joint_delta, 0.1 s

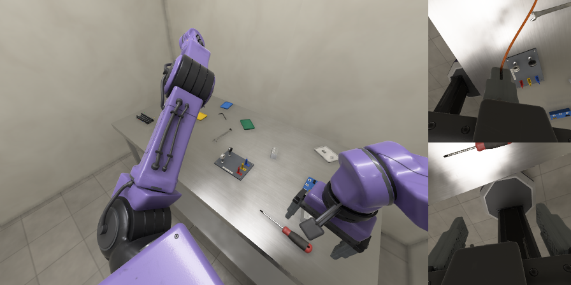R joints 153 7 57 108 129 76 -135, 358 23 268, 0 0 -100, 0 -100 0, 94. L joints 133 17 -61 53 69 -110 45, 469 620 325, -1 -4 -100, 92 -39 0, 2. Torso joints 731. Base. Camera 104 64 653, 48 57 -67, 77 -64 0

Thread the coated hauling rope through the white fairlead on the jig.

L495514507499511491593498 B500500500
